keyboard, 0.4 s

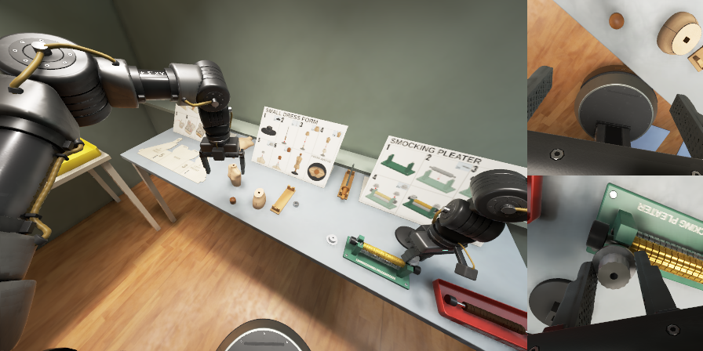R 453 546 213, 0 100 0, -100 0 -6, 36. L -133 409 454, 0 100 0, 100 0 -2, 110. Base. Camera 1399, 0 69 72, 100 0 0

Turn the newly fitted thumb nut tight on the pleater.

R> d1 r1 q45
